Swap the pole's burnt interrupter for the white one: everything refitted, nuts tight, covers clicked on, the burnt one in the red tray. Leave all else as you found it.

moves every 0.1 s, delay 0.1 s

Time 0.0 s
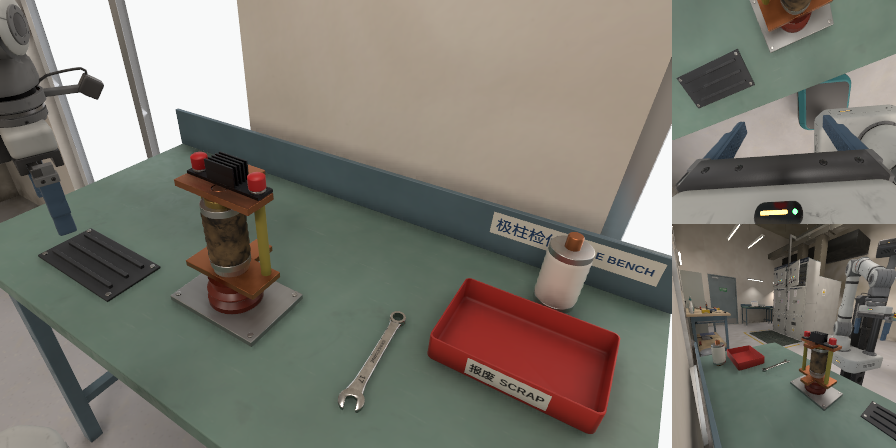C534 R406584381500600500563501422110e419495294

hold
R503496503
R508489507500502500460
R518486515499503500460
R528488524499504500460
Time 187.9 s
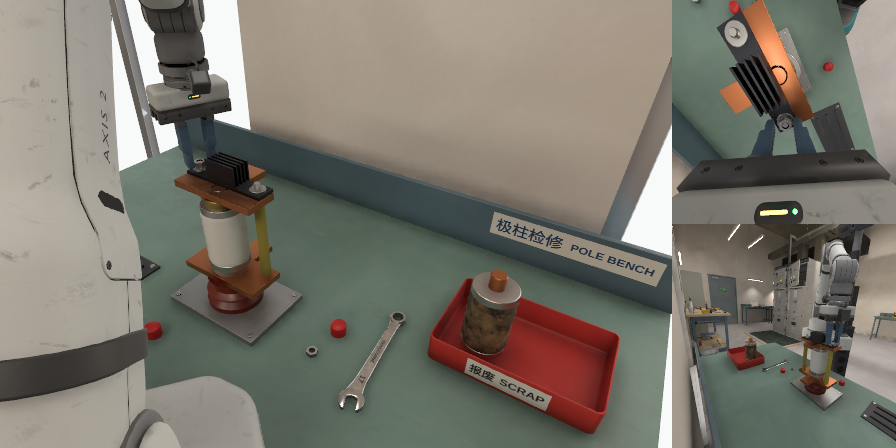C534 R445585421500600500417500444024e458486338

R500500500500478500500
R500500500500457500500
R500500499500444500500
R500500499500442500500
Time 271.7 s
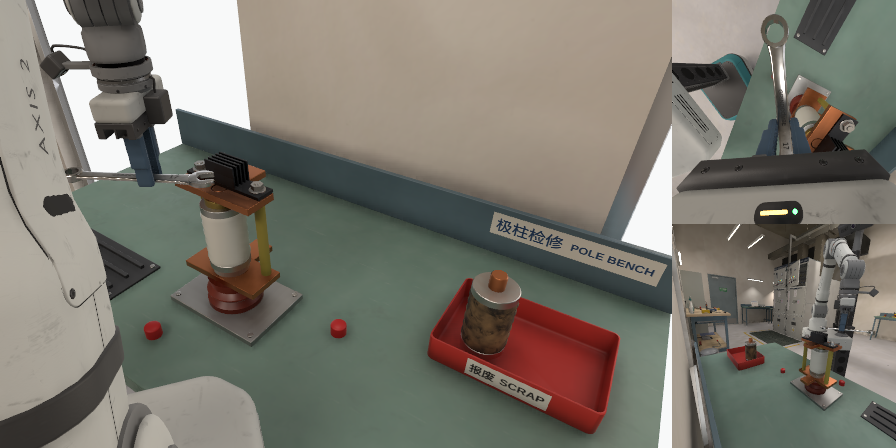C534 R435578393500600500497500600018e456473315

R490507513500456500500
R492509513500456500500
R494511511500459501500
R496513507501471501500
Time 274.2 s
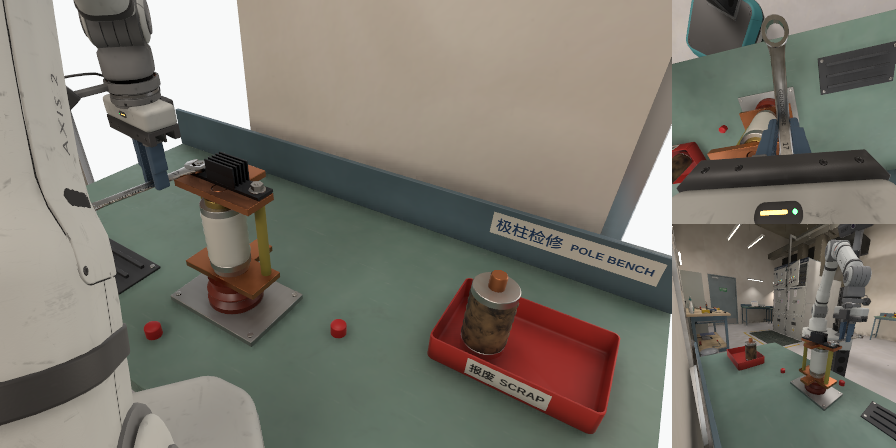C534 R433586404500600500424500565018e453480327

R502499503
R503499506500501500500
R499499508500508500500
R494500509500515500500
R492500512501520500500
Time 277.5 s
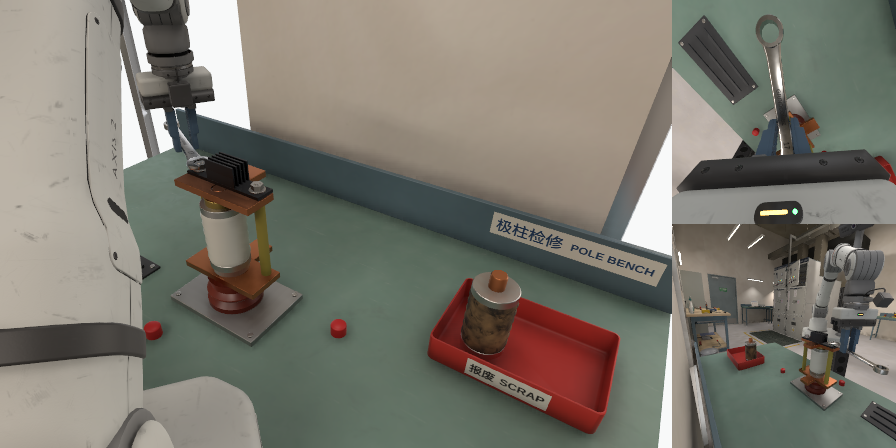C534 R436585437499600498591502542018e453500351

R513499505
hold
hold
R515499505501509498500
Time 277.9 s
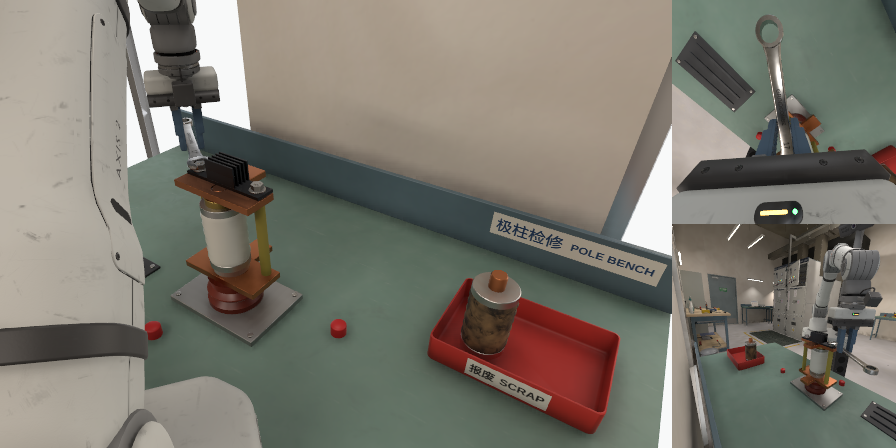C534 R437585438498600499595502532018e454500351

R519499505501516498500
R522499505501520498500
R522499504501520498500
R522499503501520498500
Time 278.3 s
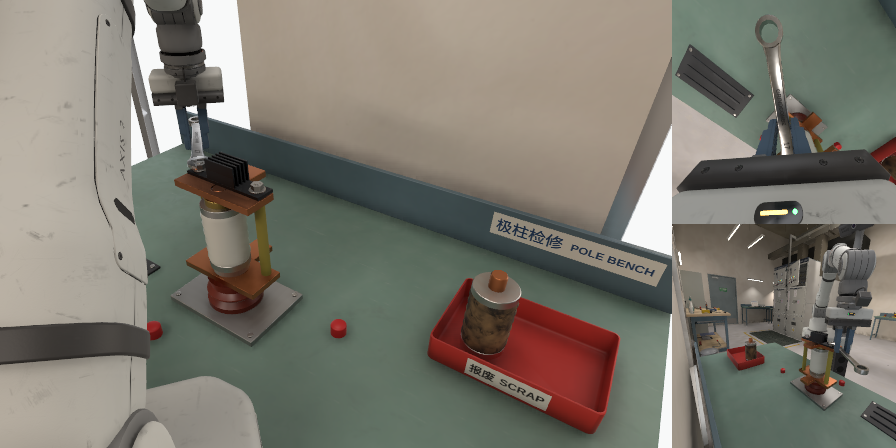C534 R440585438498600499598502518018e455500351

R522499502501520498500
R523499500501520497500
R523499499501520497500
R523499498500521498500
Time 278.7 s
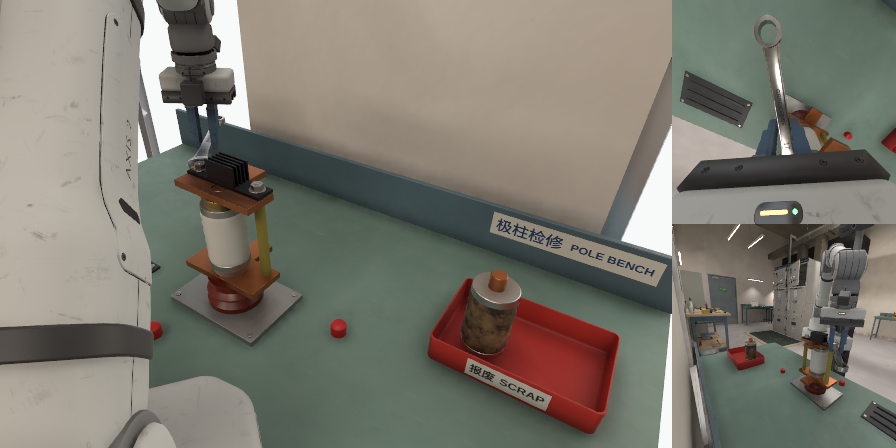C534 R444585439498600500600502495018e457500351

R522499497500519498500
R519499497500514498500
hold
hold
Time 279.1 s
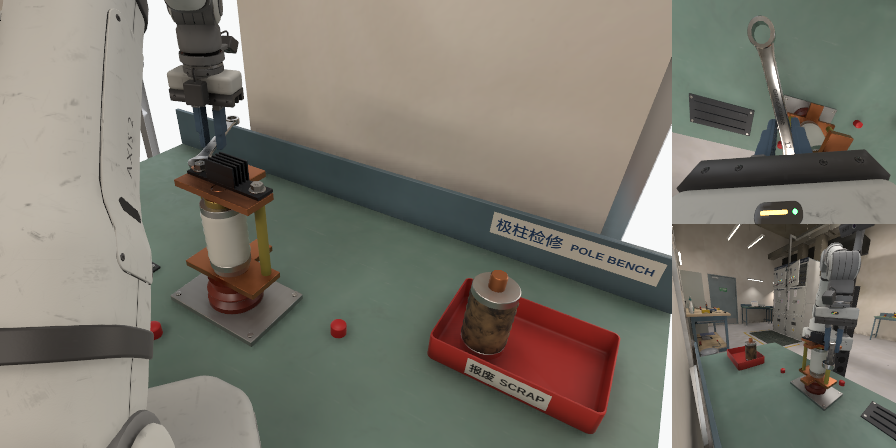C534 R446585439497600501597503476020e459499351

R513499499499498496500
R509499500499491496500
R504500501500487496500
R499500502500489497500
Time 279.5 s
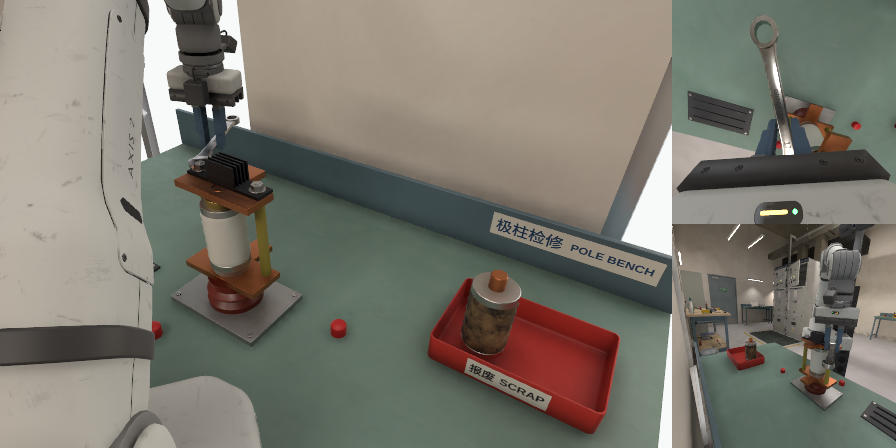C534 R447585439498600500598502482019e458499351

R497500508500493498500
R497500515
R498500516
R499499513
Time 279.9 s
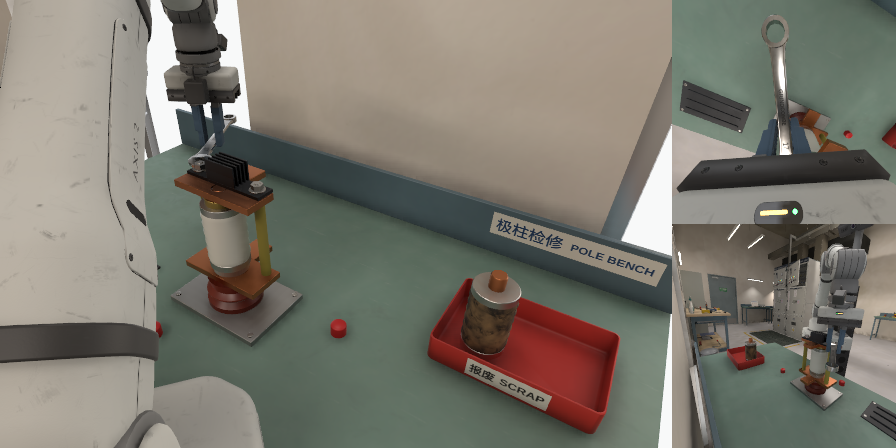C534 R445585442500600500600500492018e457502353

R502495510
R506494508500501500500
R515505511500502500500
R525520513500504500500
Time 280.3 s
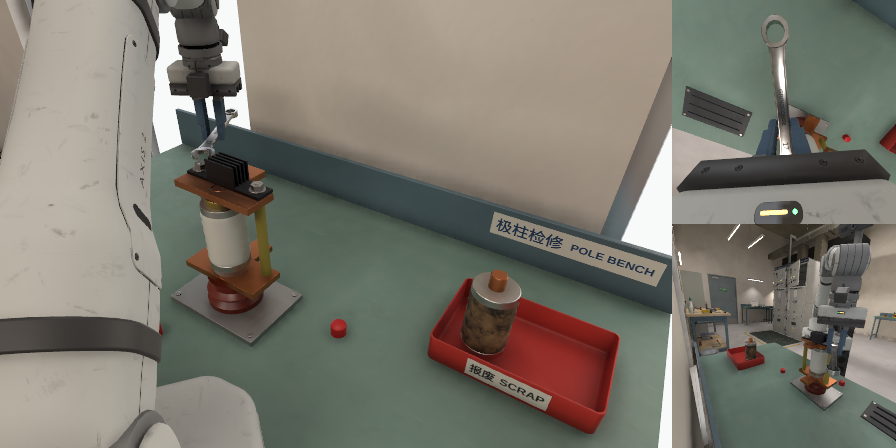C534 R446584447500600500600500492018e457506356

R535533510500505500500
R542536503500505500500
R545534492501505500500
R545532483500505500500
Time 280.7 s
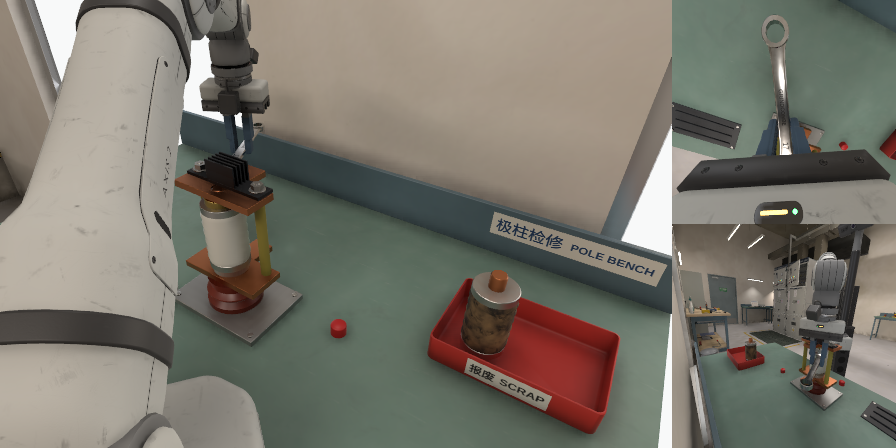C534 R459595451500600500599500486018e463512361

R544528475500505500500
R542525469500505500500
R540523464500505500500
R537521460500505500500
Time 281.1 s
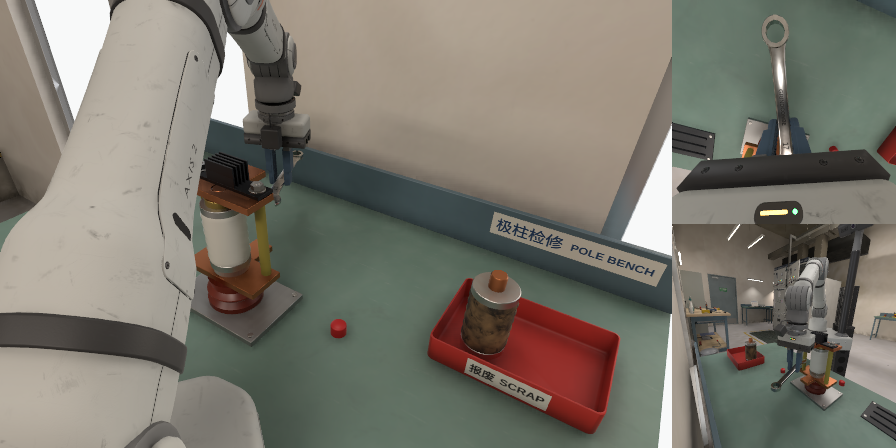C534 R477607443500600500598500479018e472509359

R535520457500505499500
R533518455500506499500
R530518453500506500500
R529518452500505500500
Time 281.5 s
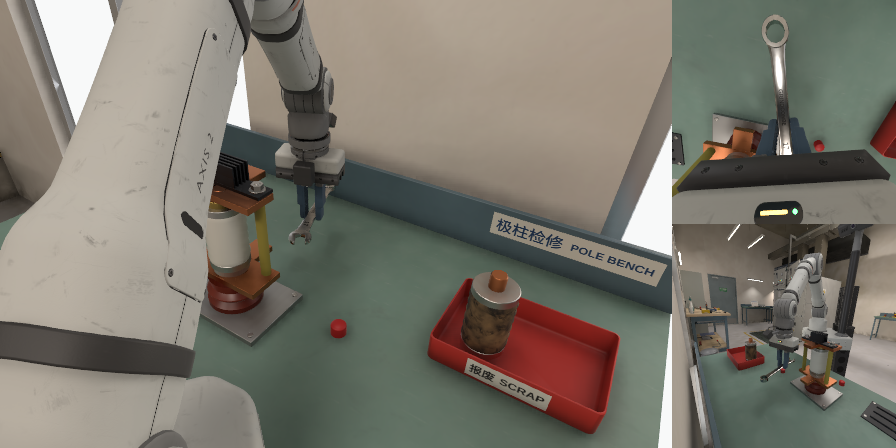C534 R492616426500600501596500472018e479502353

R526518451499505500500
R524519450499505500500
R522519449500505500500
R520520448500505500500
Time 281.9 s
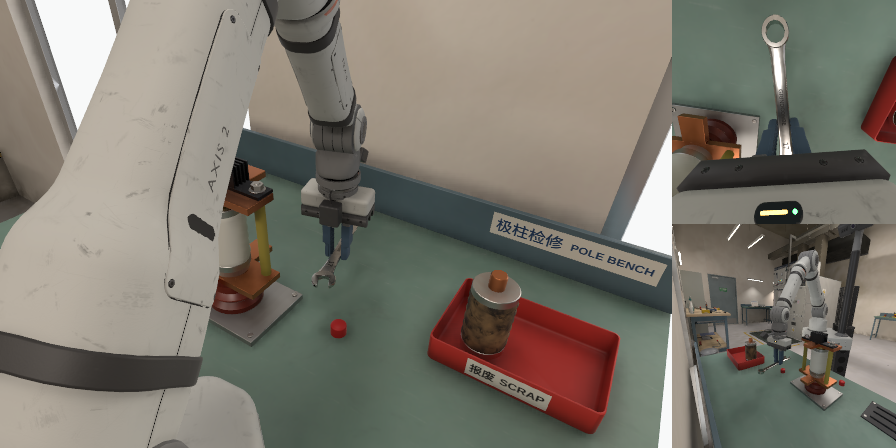C534 R503624407500600500594500465018e486497347

R518521448500505500500
R515523449499505500500
R513526450499505500500
R510527454499505500500
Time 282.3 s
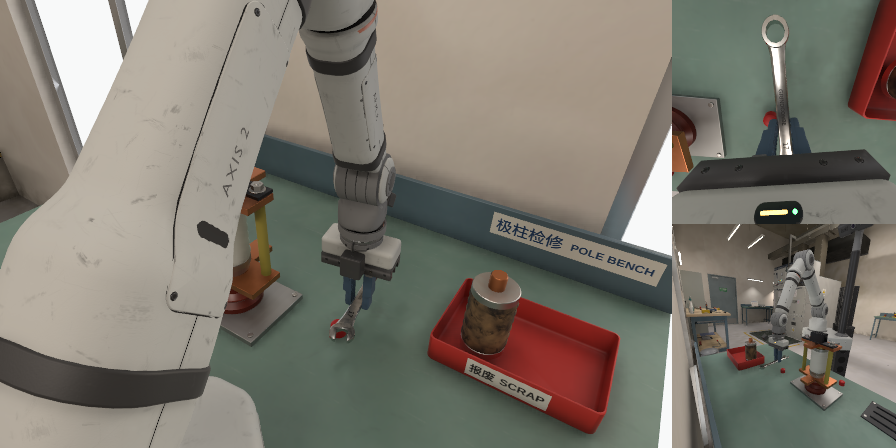C534 R511633386500600501591501459018e494495342

R507526464500504500500
R504523476500503500500
R502520489
R500517496
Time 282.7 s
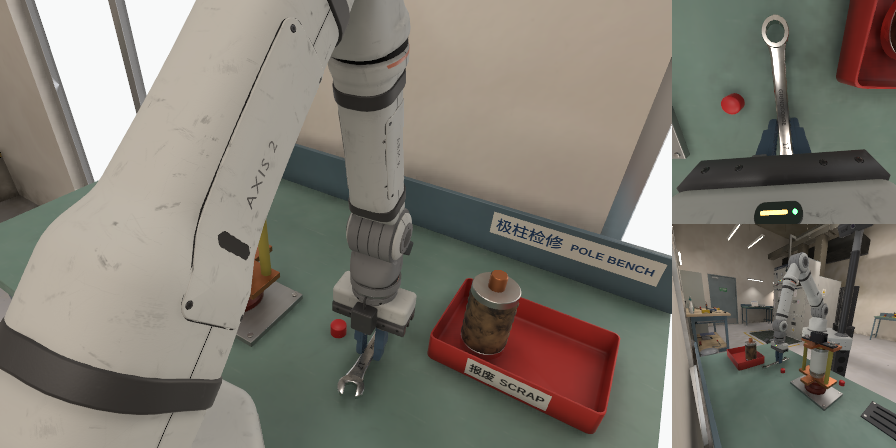C534 R515644372500600500588501453018e501498342

R500510500
hold
hold
R500501500500500500514
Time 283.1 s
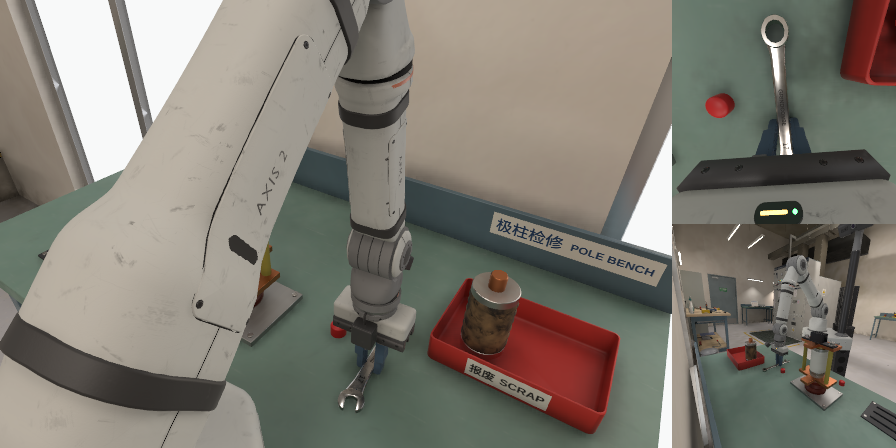C534 R515648371500600500588500453018e502501345

hold
hold
hold
hold
